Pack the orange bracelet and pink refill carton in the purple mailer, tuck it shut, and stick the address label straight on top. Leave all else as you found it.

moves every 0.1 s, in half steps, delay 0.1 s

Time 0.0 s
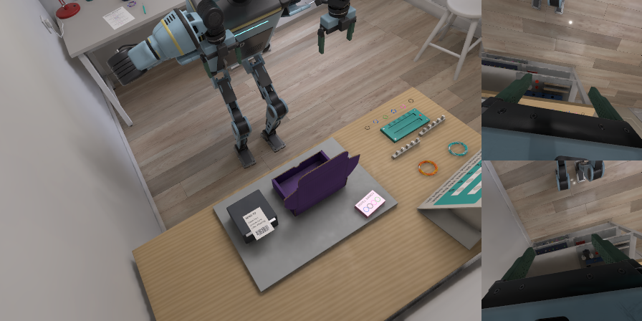C555 R453691481500600500589500545110e383652453 L556698502500600501589499545110e599657563

hold
B503499501
B510495503
B519490505
B529485507
B538481510
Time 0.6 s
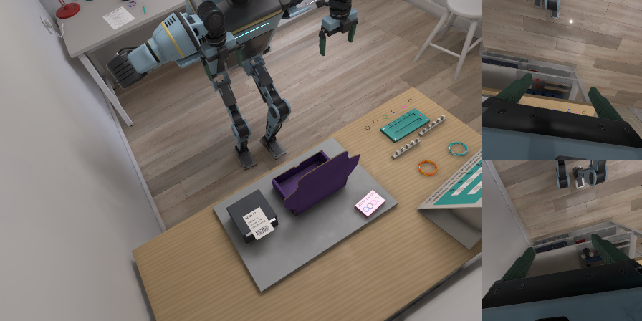C555 R454691475500600499589500546110e384652448 L556698497500600500589500546110e599657560

B545477512
B551474514
B555472515
B558471516
B559471516
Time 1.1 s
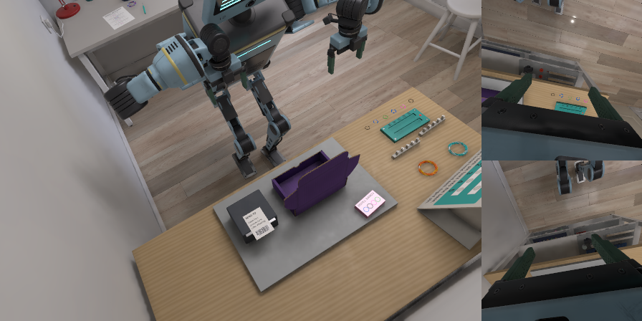C555 R459691444500600500586500550110e390652416 L560698472500600500586499550110e599657538

B559471516
B556472515
B552474514
B547476513
B541479511
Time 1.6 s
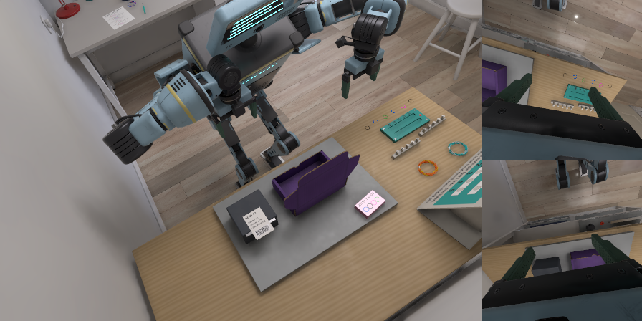C555 R466691410500600500583500555110e399652377 L566698443500600501583499555110e601657511

B533483509
B524488507
B514493504
B505498501
hold
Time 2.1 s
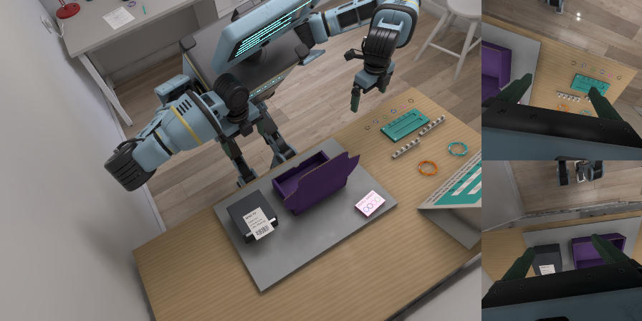C555 R471691394500600500582500557110e405652357 L569698430500600501582499557110e603657498

hold
hold
hold
R500498500e505506496 L500498500
R499488502e527532480 L499486502e509530484
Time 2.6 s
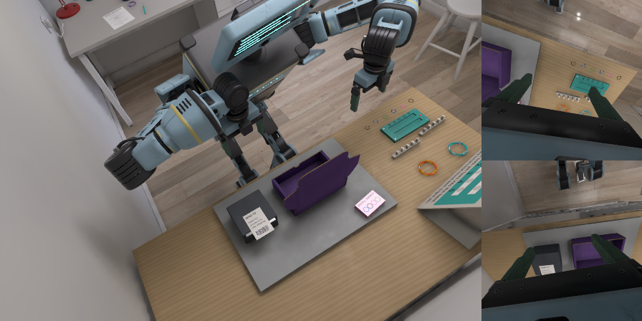C555 R471691395500600500582500557110e405652357 L569698431500600501582499557110e603657498

R499472502e548550471 L497470500e515548469
R503458500500500500500e558544475 L498460499e510542465
R500452500e558530485 L500452500500500500500e503530465
R499454502e536504494 L502454501e498514472
R500466500e509478501 L500466500e497490488
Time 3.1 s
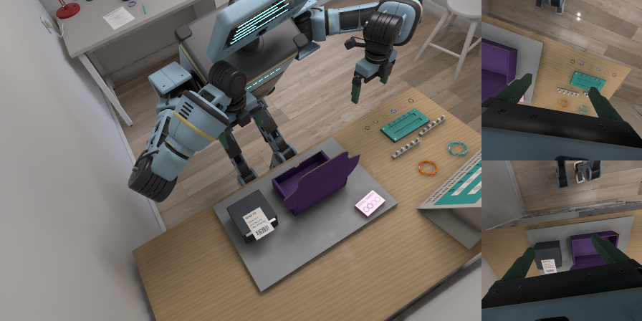C555 R470681395501600500582499557110e417661352 L569688431501600500582500557110e605665490

R501484498e499480502 L498486499502500501500e498486496
hold
hold
hold
hold
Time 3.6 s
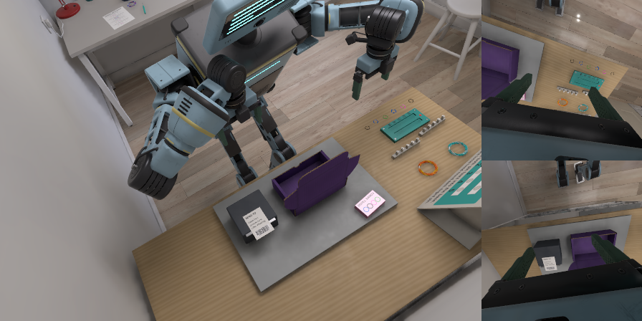C555 R471678395501600500582500557110e418659352 L569685431500600501582499558110e604664489

R498500499502502501460 L504502498500500500478
R497502488503512500460e476492502 L520520482498502499500e501496506
R494506474503526500460e452486505 L540540465495504496500e501490516
R489510460506540499460e434484509 L560558447494504495500e504484518
R488512452508548499460e423482514 L573572437491504496500e501498506
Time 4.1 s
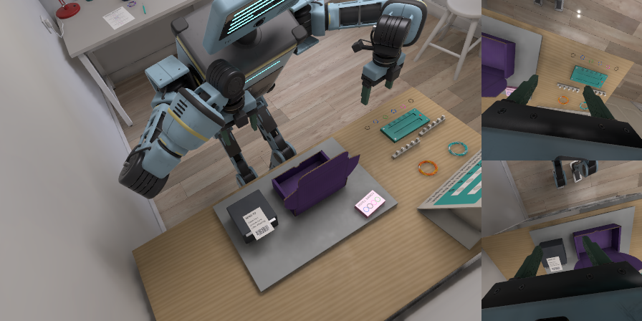C555 R470679391500600502589499545070e413657353 L575691426501600499583499556088e605663490

R487512446507552497467e425482518 L581578433491504496500e500522493
R488512445507554497500e434486519 L582582431492506494500e499534482
R488512445508554499500e447498516 L581582430492506494500e496534472
R487512446507554497500 L581580430490506493500
R487512446507552497500 L581580430490506493500
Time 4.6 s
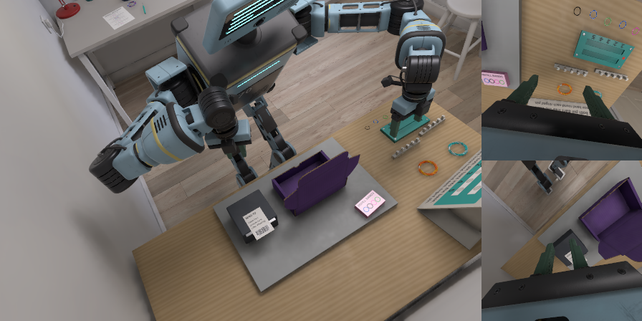C555 R467682377504600508600496497030e394654357 L597712407505600492585500552088e604668487

R487512446508552499500 L577578432490504493500
R488512445508554499500 L566566444492504494500
R489512447507554497500 L549550456494504495500
R489512447507552497500 L528526476
R487512446507552497500e477504511 L509508491
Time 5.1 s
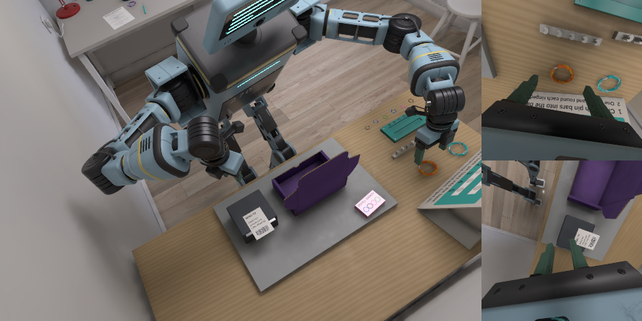C555 R464685362512599512585496448030e386658359 L614729393508599486588500548088e601676477

R487512446507552500500
R489512447506550499500
R492510457506540499500
R494506471504530498500
R497504483501518498500
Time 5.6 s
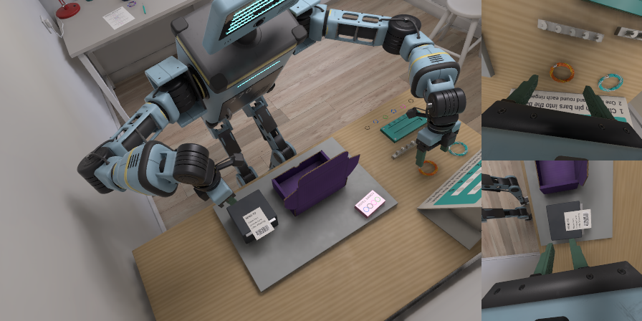C555 R461688349518598512555500416030e381660361 L614730392509599485588499548088e601676476

R499502492500508500500
hold
hold
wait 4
R500500503
hold
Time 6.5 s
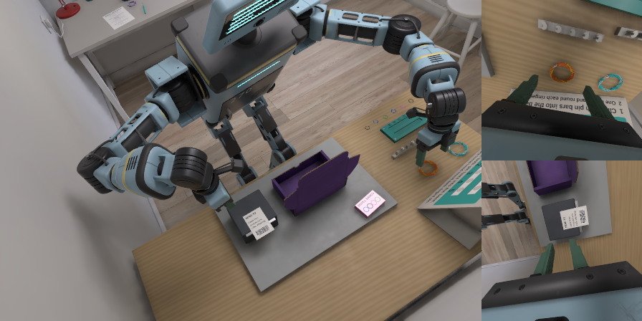C555 R461689347519597511550500413030e380661361 L614730392509598485588499548088e601676476

hold
hold
L501524498
L502546497
L504550495
L504542495
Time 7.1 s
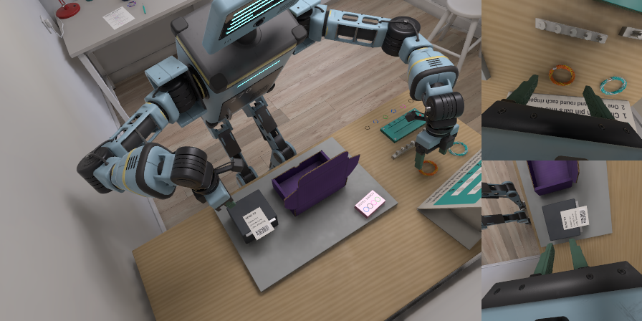C555 R461689347519597511550500413030e380661362 L614735392509599485588499548088e601679476

L502536494
L502532497500500500460
L502518497498500499460
L501506498498500499460
L500500500500500500460
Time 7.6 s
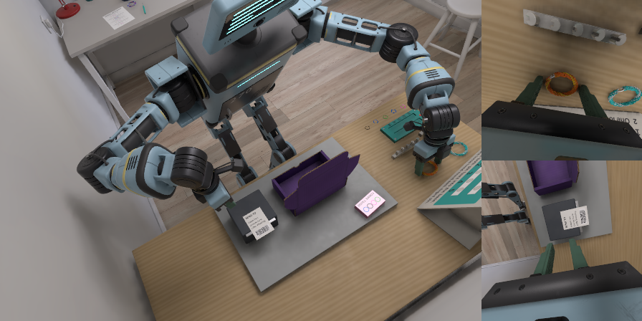C555 R461689347519597511550500413030e380661361 L615744391509598485588500548064e599683474

L499500502499500502490
L500500500499500502490
L500500500500500500490
L500500500500500500490
L500500500500500500490
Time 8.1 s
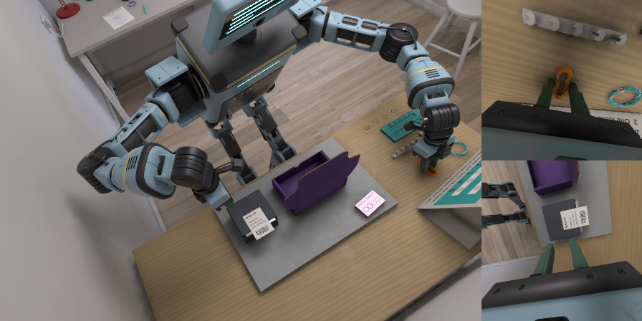C555 R461688347519597511550500413030e380661361 L615744391509598484588500548029e599683475

L500500500500500500490
L500500500500500500491
L500500500500500500491
L500500500500500500493
L500500500500500500493
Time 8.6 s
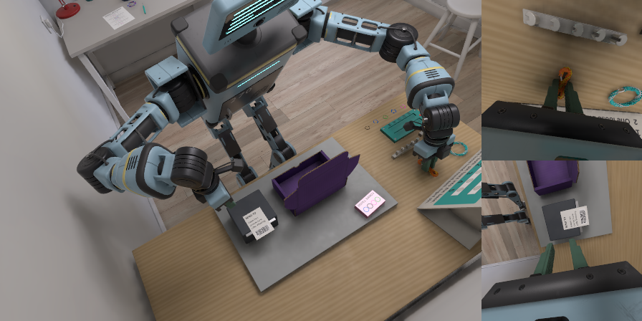C555 R461689347519597511550500413030e380661361 L615744391509598484588500548014e599683475

L500496500500500500493
L500470500
L497440498
L482416494
L464406489
L432422475
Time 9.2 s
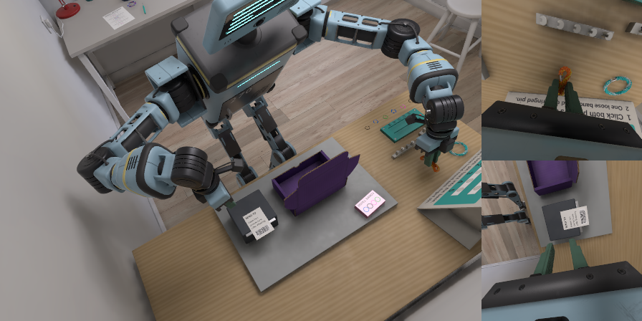C555 R461689347519597511550500413030e380661361 L613732390509598484588500548014e600678475

L403448467e486468465
L391464463e481476459
L395468464
R500498500 L415476471
L439482478
